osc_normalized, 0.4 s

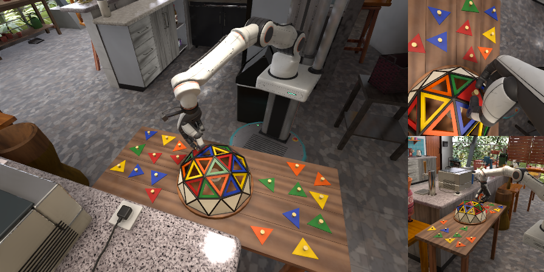R 794 -84 144, 10 56 -82, -30 -77 -56, 11, tips 24 44 154, 25 90 156, 9 62 103, -14 59 89, -31 57 79. Base. Camera 1237 294 789, -56 -44 -70, -58 81 -4

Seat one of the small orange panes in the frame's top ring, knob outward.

[-0.062, -0.238, 0.141, -0.071, -0.050, 0.045, 0.81, 0.000, 0.000, 0.000, 0.000, 0.000, 0.000, 0.000, 0.000, 0.007, 0.000, -0.004, 0.013, -0.001, 0.000, 0.016, 0.000, 0.000, 0.000]
